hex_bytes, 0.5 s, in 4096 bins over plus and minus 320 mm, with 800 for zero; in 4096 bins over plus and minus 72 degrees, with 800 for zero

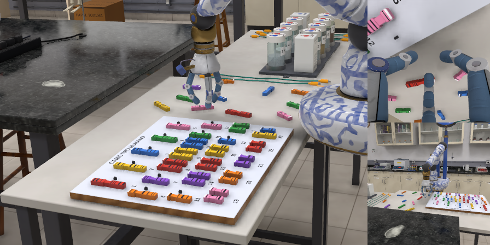R 34 585 1716, -1 100 2, -16 -2 99, 41, tips 0 -28 147, 24 14 147, -25 14 147. Base. Camera 1506, -2 35 93, 100 5 0

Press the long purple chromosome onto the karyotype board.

800B908197F480BC78B6F800800800800800800800800800800800800
